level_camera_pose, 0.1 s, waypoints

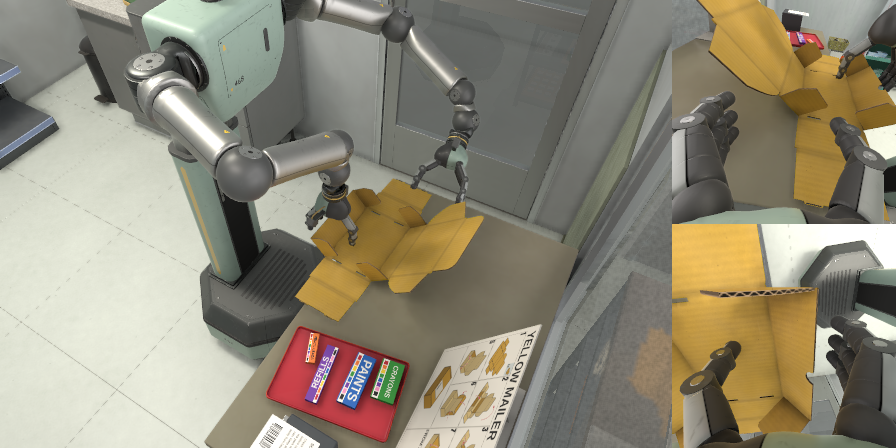R -34 1049 856, -4 100 3, -82 -5 57, 103, tips 0 -61 145, 23 60 147, 0 60 147, -23 60 147. L 253 1004 951, -41 36 -84, -90 -5 42, 110, tips 0 65 145, 23 -62 147, 0 -63 147, -23 -63 146. Base. Camera 1934, -2 77 64, 100 3 0
R491762464496600503418495557103t500500500i500500500m500500500r500500500 L563751488459536416410495542110t500500500i500500500m500500500r500500500 B500500500

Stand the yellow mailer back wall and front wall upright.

R491762464496600503418495557104t500499501 L566753480464522409407484533110r500501501
